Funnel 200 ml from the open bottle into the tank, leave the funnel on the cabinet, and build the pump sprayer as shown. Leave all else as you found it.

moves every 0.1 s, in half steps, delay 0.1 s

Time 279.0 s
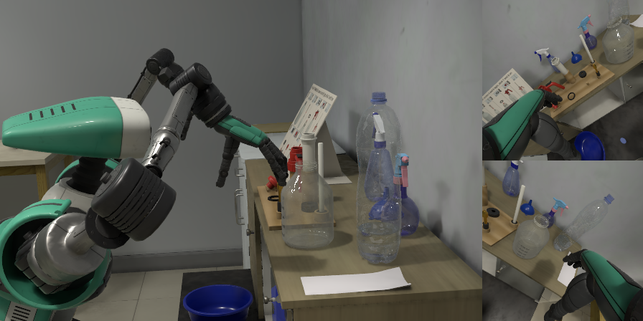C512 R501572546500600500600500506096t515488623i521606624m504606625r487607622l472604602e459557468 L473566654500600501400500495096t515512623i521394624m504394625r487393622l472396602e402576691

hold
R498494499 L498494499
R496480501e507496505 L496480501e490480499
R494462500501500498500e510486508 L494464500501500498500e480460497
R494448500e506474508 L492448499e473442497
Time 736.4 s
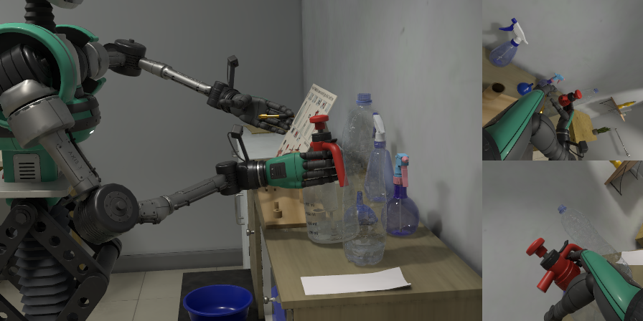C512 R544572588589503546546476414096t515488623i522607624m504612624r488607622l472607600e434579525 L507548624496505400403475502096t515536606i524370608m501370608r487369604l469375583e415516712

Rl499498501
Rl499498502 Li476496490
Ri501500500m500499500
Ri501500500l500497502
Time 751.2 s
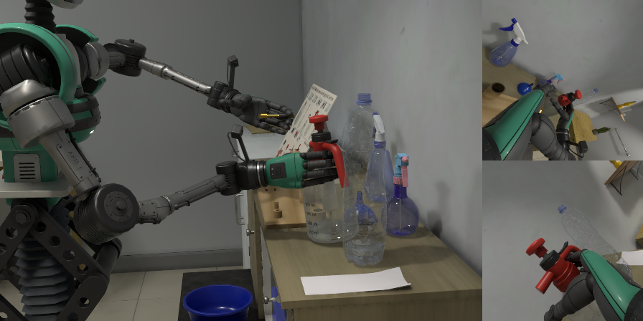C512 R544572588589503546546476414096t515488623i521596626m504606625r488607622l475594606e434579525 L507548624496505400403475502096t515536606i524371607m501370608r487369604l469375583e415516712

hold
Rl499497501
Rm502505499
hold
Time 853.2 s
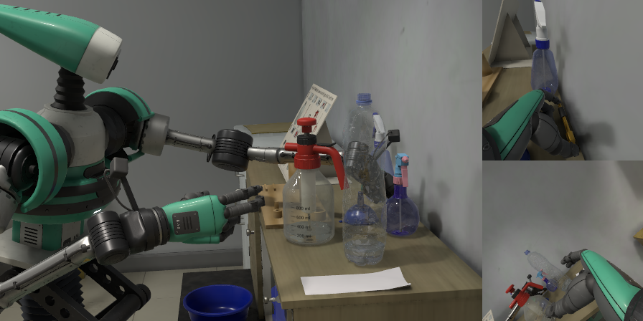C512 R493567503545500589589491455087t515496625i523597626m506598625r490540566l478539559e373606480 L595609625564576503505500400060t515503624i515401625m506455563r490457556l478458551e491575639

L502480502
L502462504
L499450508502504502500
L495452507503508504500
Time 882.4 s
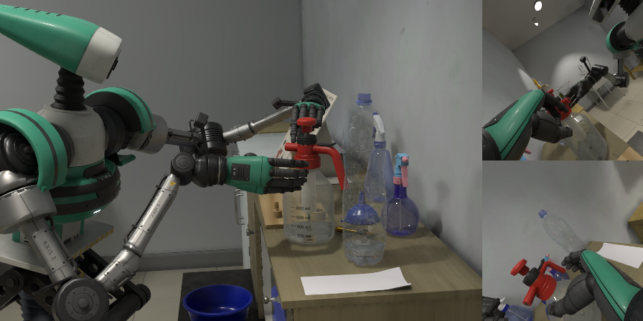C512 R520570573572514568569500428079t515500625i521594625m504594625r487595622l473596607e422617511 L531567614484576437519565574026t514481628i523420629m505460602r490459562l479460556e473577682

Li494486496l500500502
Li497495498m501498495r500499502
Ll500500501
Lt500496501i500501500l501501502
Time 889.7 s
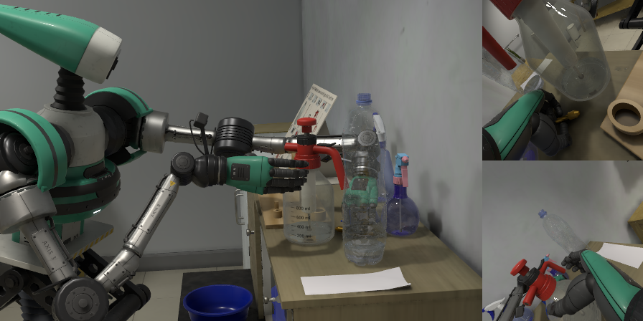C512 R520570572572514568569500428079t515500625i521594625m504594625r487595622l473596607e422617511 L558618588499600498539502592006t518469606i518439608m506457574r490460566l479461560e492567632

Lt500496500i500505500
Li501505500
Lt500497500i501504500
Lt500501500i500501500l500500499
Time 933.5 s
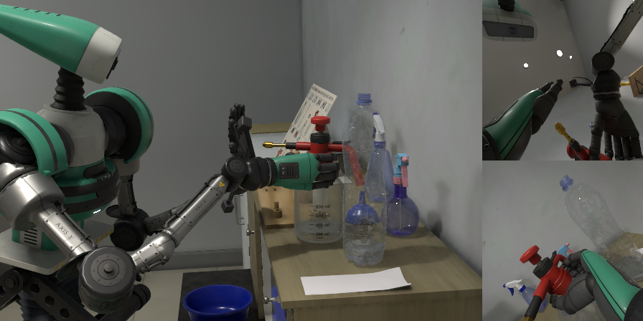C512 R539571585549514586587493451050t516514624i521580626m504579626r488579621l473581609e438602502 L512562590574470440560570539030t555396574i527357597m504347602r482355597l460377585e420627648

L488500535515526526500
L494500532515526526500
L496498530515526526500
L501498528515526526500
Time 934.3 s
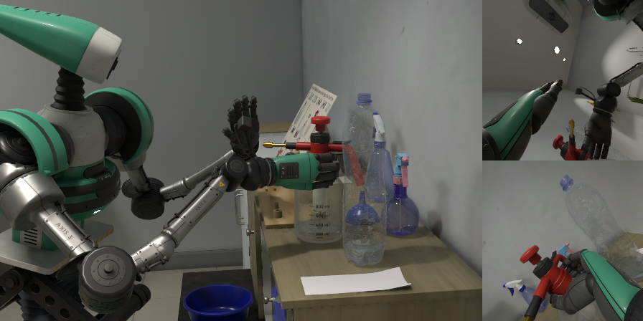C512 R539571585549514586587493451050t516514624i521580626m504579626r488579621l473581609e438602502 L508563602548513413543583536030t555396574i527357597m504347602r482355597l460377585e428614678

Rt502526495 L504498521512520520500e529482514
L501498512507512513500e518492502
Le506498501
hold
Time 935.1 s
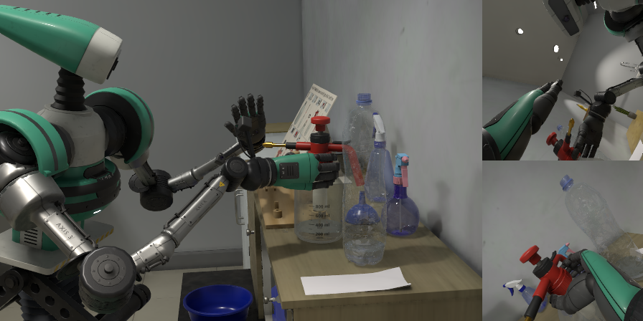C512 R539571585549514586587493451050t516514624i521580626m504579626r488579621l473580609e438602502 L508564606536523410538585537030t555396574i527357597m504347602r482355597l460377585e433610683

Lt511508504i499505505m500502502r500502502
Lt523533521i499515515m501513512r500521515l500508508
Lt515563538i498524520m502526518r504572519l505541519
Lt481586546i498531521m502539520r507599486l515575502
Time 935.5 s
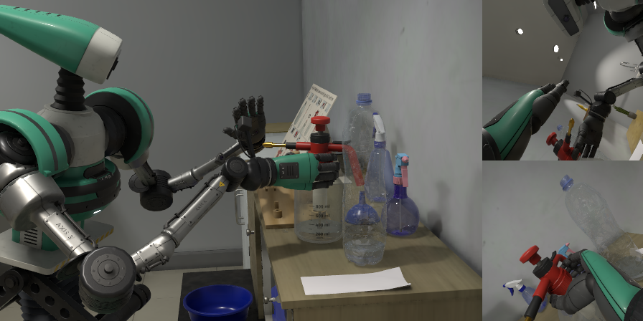C512 R539571585549514586587493451050t516514624i521580626m504579626r487579621l473580609e438602502 L508564606536523410538585537038t572412584i526365606m505354609r483367607l461381589e433610683

Lt441588532m501535513r507579457l517573472
Lt448559513i499513506m500522505r504537450l508545460
Lt464532499m500509501l505513469
Lt486511497l505501491
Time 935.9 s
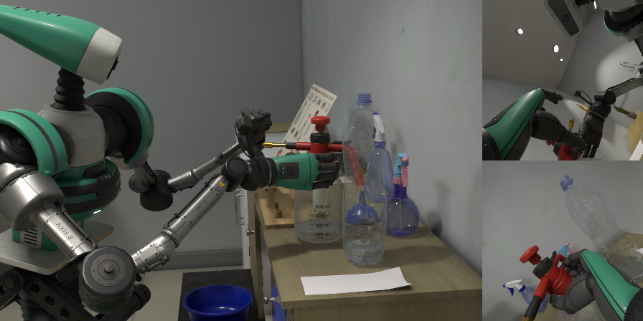C512 R539571585549514586587493451050t516514624i521580626m504579626r487579621l473580609e438602502 L508564606536523410538585537096t525506625i524394624m506393625r490459571l477461568e433610683

Rt502526494i499484497r500498500l499498501 L502500500502502502500t493498500i500503501m500503500r500500497l501499495
L506498499503506504500t497489501i500507500m500508500
L510496497505510509500t499486501i500511500m500512500
Rt502526495i500485498l499500500 L512494497507512511500i500510499m500512500
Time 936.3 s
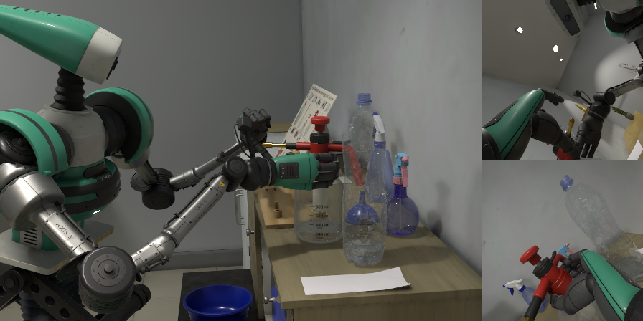C512 R539571585549514586587493451050t516514624i520579625m504578626r487578621l473580609e438602502 L508563606533525409537585537090t515505624i524401626m506399625r490460566l478461560e435609683

L514492500508510513500i500510499m500512500e532486502
L512492499507510513500i500512500m500512500e533490496
L512494499507512513500t500499498i500514500m500512500e533490494
L512494497507512511500t500493499i500513500m500512500
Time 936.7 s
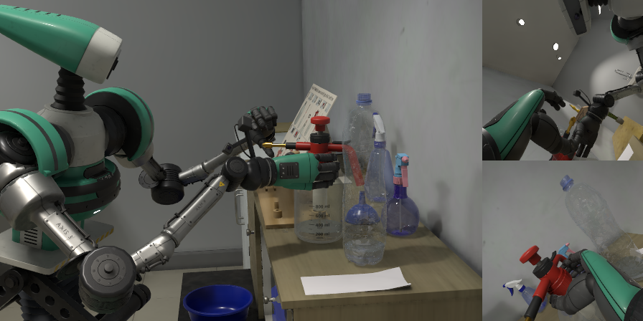C512 R539571585549514586587493451050t516514624i521579626m504578626r488578621l473580609e438602502 L511562606523532408532587538067t515496625i524416625m506414625r490460566l478461560e441606684

L514492498507512511500t500488500i500511500m500512500
L514494500507512511500t500488500i500504500m500505500
L514494500507512513500t500488500i500503500m500505500e531486496
L514494498508510513500t500499500m500501500e531490490
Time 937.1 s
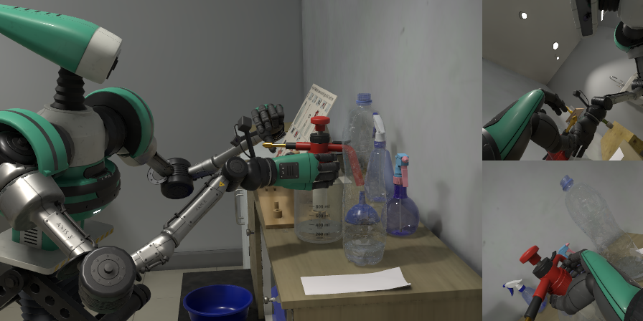C512 R539571585549514586587493451050t516514624i521579626m504578626r488578621l473580609e438602502 L513562605513537408529587539045t515486624i524427625m506426625r490460566l478461560e448602684

L514494498509510511500t500496499i500505499m500505499r500500499l501500498e532490488
L512494497507512511500t500498500i500501500m500502500r500500501l501500500
L512492499507512513500t500497500m500501500r500500501l501500500
L512492499507512513500t500493499i500501500m500502499r500500499l500500499
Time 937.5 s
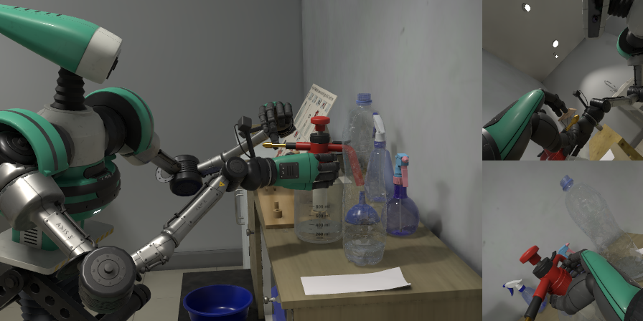C512 R539571585549514586587493451050t516514624i521579626m504578626r488578621l473580609e438602502 L515561605500543410524588542036t515480624i524430625m506429625r490460566l479461559e455600682

L514494498507510511500t500501500i500499500m500499500r500500499l500501500
L514494498507510511500t500496500i500501500m500502500l500500499
L514494498509512511500t500501501i500499501m500499501r500500501l500500501
L514494498509512511500t500496500i500501500m500501500
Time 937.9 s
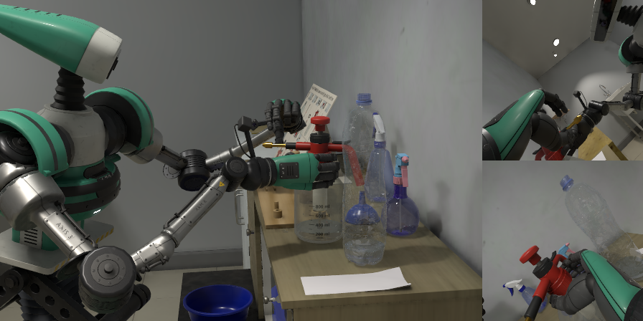C512 R539571585549514586587493451050t516514624i521579626m504578626r488578621l473580609e438602502 L517560605491547412520587544034t515478624i524430625m506429625r490460565l479461559e461596681

L513496493507510511500t500501500i500499500m500499500
Rt501526495m500493499l500499500 L510502487505510511500
L508506481505510511500
L505510476
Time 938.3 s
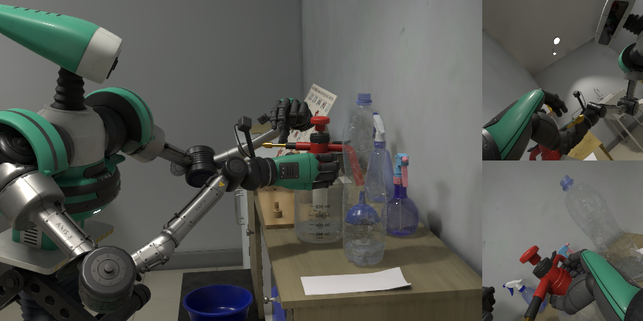C512 R539571585549514586587493451050t516514624i521579626m504578626r488578621l473580609e438602502 L520560603478550416516587547033t515477624i524429625m506429625r490460566l478461560e467593678

L501510476502502502500
L499512478
L497512477
L497514475e500504496
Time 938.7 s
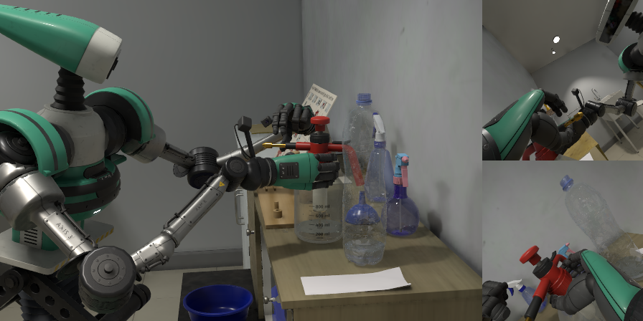C512 R539571585549514586587493451050t516514624i521579626m504578626r488578621l473580609e438602502 L520561599475550417516587548034t515478624i524429625m506429625r490460566l478461560e469593675

L497512477
L499506488
hold
L500500500
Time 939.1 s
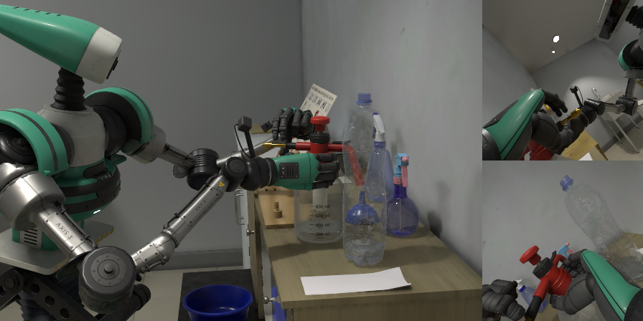C512 R539571585549514586587493451050t516514624i521579626m504578626r488578621l473580609e438602502 L520564595475550417515587548034t515478624i524429625m506429625r490460566l478461560e469594674

hold
hold
hold
L496498498
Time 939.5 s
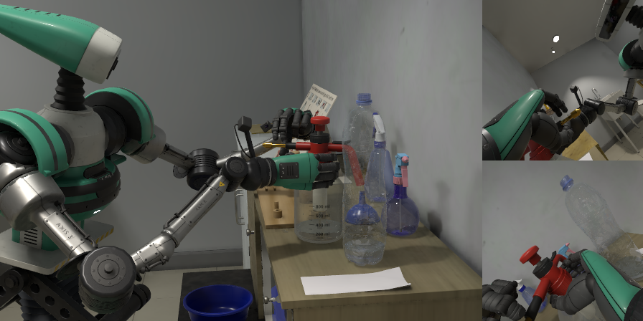C512 R539571585549514586587493451050t516514624i521579626m504578626r488578621l473580609e438602502 L520564595476550417515587548034t515478624i524429625m506429625r490460566l478461560e469594674

L493498495t500498500i500502500m500502500
Lt500495500i500504500m500504500
hold
Lt500496500i500504500m500504500
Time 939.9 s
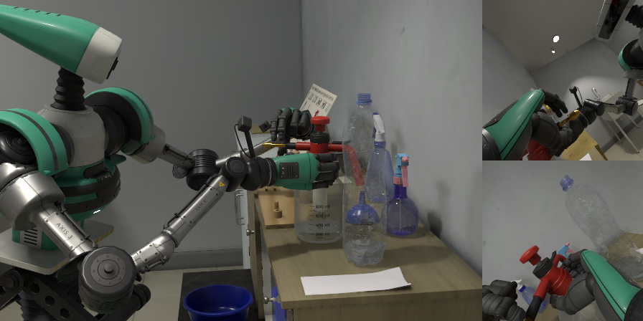C512 R539571585549514586587493451050t516514624i521579626m504578626r488578621l473580609e438602502 L519564594476550417515587548029t515475624i524431625m506432625r490460566l478461560e468595674

Rt502525495r501499500 Lt500496500i500504500m500504500
Li500504500m500504500
Lt500497500i500504500m500504500
Rt502526495 Lt500497500i500504500m500504500
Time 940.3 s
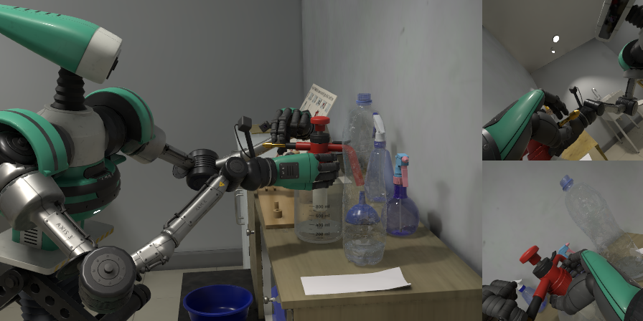C512 R539572585549514586587493451050t516514624i521579626m504578626r488578621l473580609e438602502 L519564594476550417515587548020t515471624i524436625m506436625r490460566l478461560e468595674

Lt500496500i500504500m500504500
Li500504500m500504500
Lt499496500i500504500m500504500
Lt499496500i500505500m500504500
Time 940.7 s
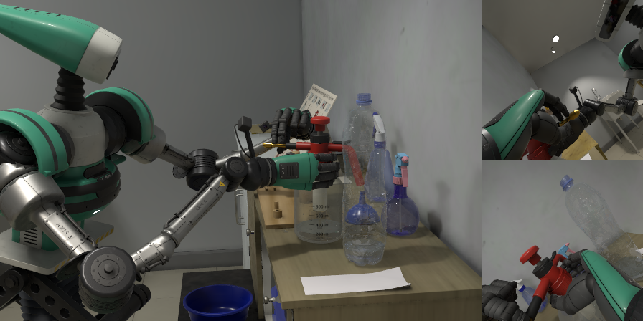C512 R539572585549514586587493451050t516514624i521579626m504579626r488578621l473580609e438602502 L519564594476550417515587548011t516467624i524441625m506441625r490460566l478461560e468595674

Lt500496500i500505500m500504500
Lt500496500i500503500m501500500
Lt500499500i500501500m500501500
Lt501493497i499504498m500503498r500500499l500500499
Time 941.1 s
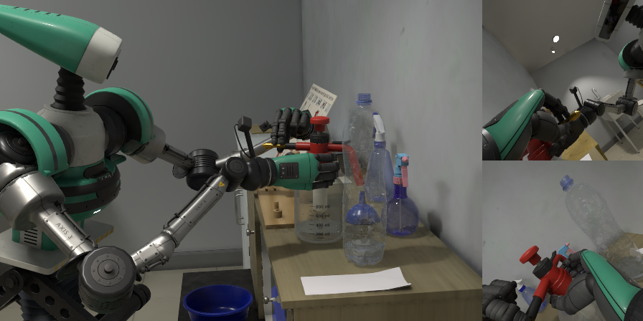C512 R539572585549514586587493451050t516514624i521579626m504579626r488578621l473580609e438602502 L519564594476550417516587548006t515464625i524444626m506443626r490460566l478461560e468595674

Lt501487495i498507497m499507497r500500497l501500497
Lt502484494i498509497m499508496
Li498508497r500500497
Lr500500497l501500498
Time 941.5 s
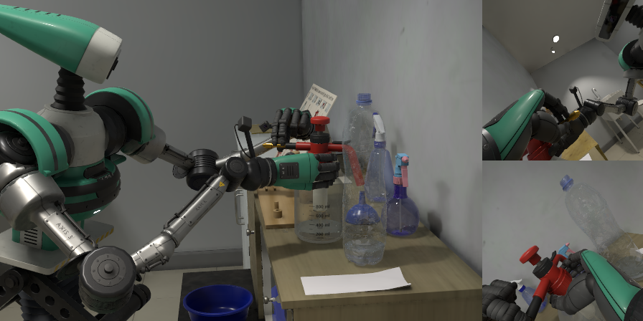C512 R539572585549514586587493451050t516514624i521579626m504579626r488578621l473580609e438602502 L519564594476550417515587548003t515462624i524444625m506444625r490460563l479461557e468595674

Li498508497l501500498
Lr500500497l500500498
Lr500500497l500500498
hold
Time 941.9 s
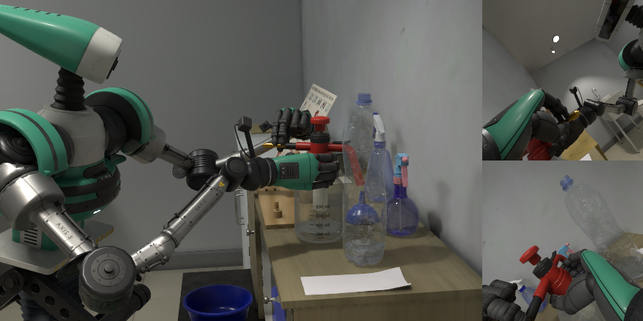C512 R539572585549514586587493451050t516514624i521579626m504579626r488578621l473580609e438602502 L519564594476550417515587548003t515462624i523444625m505444625r490460560l479461555e468595674

Lr500499497l500499498
hold
hold
R502500500 L498500500t501485495r500499499l500499498
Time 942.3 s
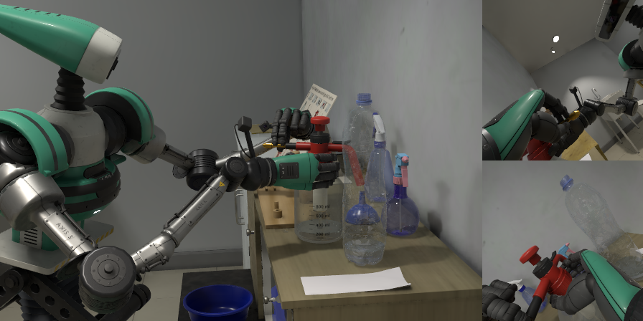C512 R539572585549514586587493451050t516514624i521579626m504579626r488578621l473580609e438602502 L519564594476550417516587548003t515462624i523444625m505444625r490459558l479460553e468595674

L496500500
R502500498 L496500502
R504500498t503525495r499499500 L494498501r499499499
L494498501
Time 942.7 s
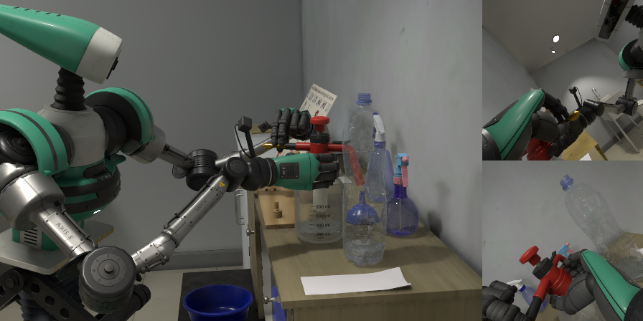C512 R539572585549514586587493451050t516513624i521579626m504578626r488578621l473580609e438602502 L518564594476550417515587548003t514462624i523444625m505444625r490459557l478459551e468595674

L494498501
R504498497 L494498501
hold
L496498502t504484494r500499500
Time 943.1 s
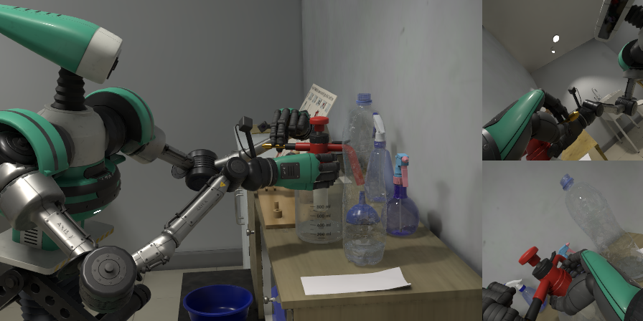C512 R539572585549514586587493452050t516512624i521578626m504577626r488578621l473580609e438602502 L518564594476550417515586548003t513463624i523445625m505445625r490458556l478459551e467595675

Rt504525496i500488498m499495499r500498500
hold
hold
R500498498 L498498500
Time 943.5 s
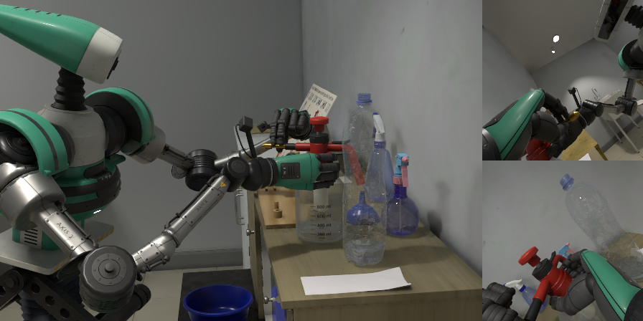C512 R539572585549514586587493452051t516512624i521577626m503577626r488577621l473580609e438602502 L518564594476550417515586548003t513463624i523445625m505445625r490457556l478459551e467595675

L502498498
R498500500t505527495i499488498l499499500 L504498498
L504498498t503488496i499506498m500505498
Lt501496499i500502499m500502499
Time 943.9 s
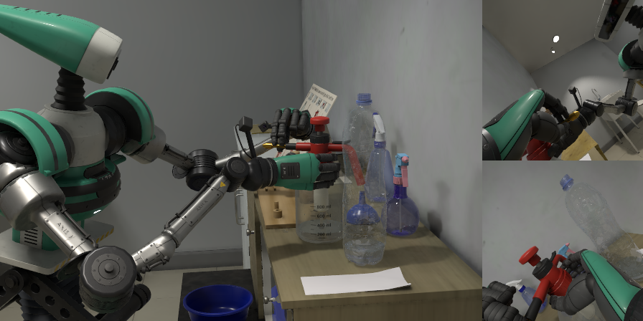C512 R539572585549514586587492451050t516513624i521578626m503578626r488577622l473580609e438602502 L518564594475550417515587548003t514463624i523445625m505445625r490457556l478459551e468595674

Rt504528494i500485498m501493499 L502500498t499501500i500499500m500499500
Lt499501500m500499500
Lt499502500i499498500m500498500
R498498500 Lt500502500i500498500m500498500
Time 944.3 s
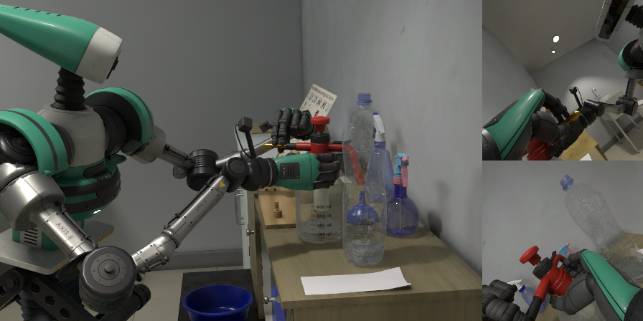C512 R539572585549514586587492451050t516514624i521579626m504578626r488578622l473580609e438602502 L519564594476550417515587548007t513465624i523443626m505443625r490457556l478459551e468595674

Rt504526495 Lt500506500i500494500m500494500r500501501l500501501
Lt501511500i500489500m500489500r500502504l501502503
Lt501515500i500484500m500484500r500501503l501502505
Rt504524496i499486498m500494499r500498500 Lt501513500i501486500m501486500r500501507
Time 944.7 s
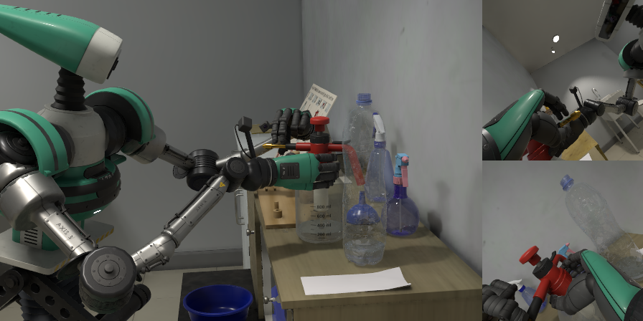C512 R539572585549514586587492451050t516513624i521579626m504578626r488578622l473580609e438602502 L519564594476550417515587548022t514472624i523435625m506435625r490459559l478460553e468595674

hold
Lt501504500l500500502
Lr500500502l500500502
Rt504526495 Lm500499500r500500502
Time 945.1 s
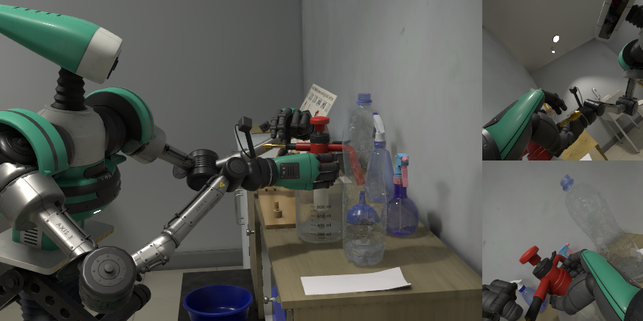C512 R539572585549514586587492451050t516513624i520579626m504578626r488578622l473580609e438602502 L519564594476550417515587548044t515483624i524424626m506424625r490459564l479461557e468595674

Ll500500502
hold
hold
Ll501500501
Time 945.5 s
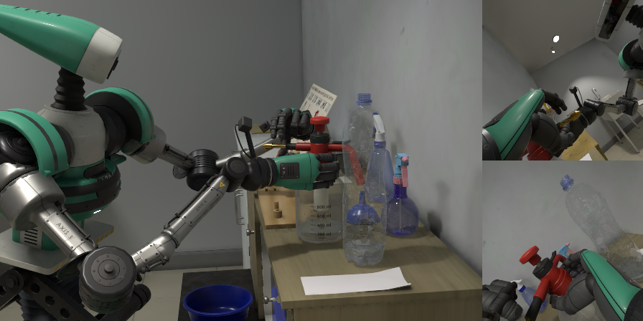C512 R539572585549514586587492451050t516513624i520579626m504578626r488578622l473580609e438602502 L519564594476550417515587548045t515483624i524424626m506423625r490459566l478461559e468595674

hold
hold
L504488519
R498500500t503520497i500489499m500495499l500499500 L509476539
